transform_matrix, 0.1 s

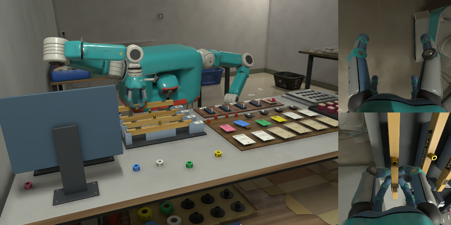R 316 -268 894, 0 -4 -100, 55 -83 4, 18, tips 0 -15 121, 16 0 121, 0 16 121, -16 0 121. L 147 399 545, 0 0 -100, 55 -83 0, 126, tips 0 73 123, 73 0 123, 0 -73 123, -73 0 123. Base. Camera 1358 -677 1241, -83 45 -33, 49 87 -4
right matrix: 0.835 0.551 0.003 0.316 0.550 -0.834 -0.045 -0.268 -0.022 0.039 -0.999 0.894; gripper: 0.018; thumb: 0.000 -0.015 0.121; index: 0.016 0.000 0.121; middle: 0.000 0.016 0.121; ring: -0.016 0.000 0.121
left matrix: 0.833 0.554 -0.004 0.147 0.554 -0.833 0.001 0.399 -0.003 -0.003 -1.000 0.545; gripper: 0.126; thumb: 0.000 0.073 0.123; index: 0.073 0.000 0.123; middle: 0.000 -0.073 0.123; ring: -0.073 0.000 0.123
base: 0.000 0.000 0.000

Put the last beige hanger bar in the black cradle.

right matrix: 0.835 0.550 0.017 0.316 0.550 -0.834 -0.031 -0.268 -0.003 0.035 -0.999 0.889; gripper: 0.003; thumb: 0.000 0.009 0.105; index: -0.021 0.002 0.087; middle: -0.001 -0.021 0.087; ring: 0.022 0.002 0.087
left matrix: 0.833 0.554 -0.005 0.147 0.554 -0.833 0.000 0.399 -0.004 -0.003 -1.000 0.545
